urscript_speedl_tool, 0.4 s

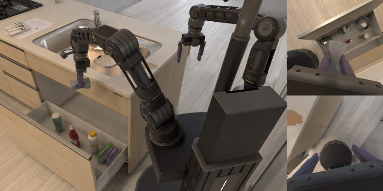R 278 655 1077, 0 100 0, 97 0 23, 110. L -299 734 936, -14 99 -4, -31 0 95, 32. Camera 1641, 3 65 76, 100 -4 0

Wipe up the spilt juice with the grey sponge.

speedl(in_tool([0.000, 0.000, 0.000, 0.00, 0.00, 0.00]), a=5) # right
rq_move(0) # right
speedl(in_tool([-0.230, 0.058, -0.044, -0.08, 0.02, 0.51]), a=5) # left
rq_move(189) # left
